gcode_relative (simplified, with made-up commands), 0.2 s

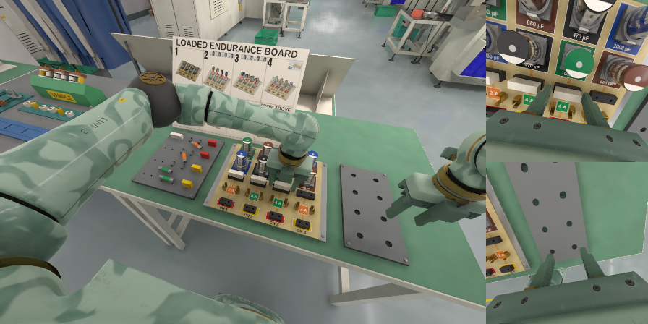R 418 -284 103, 0 0 -100, 0 -100 0, 49. L 467 -4 36, -1 0 -100, 0 -100 0, 58. Base. Head 17 50. Camera 146 22 496, 62 19 -76, 29 -96 0

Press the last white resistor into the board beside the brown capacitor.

T2 G91 G1 X0.7 Y1.0 Z12.4
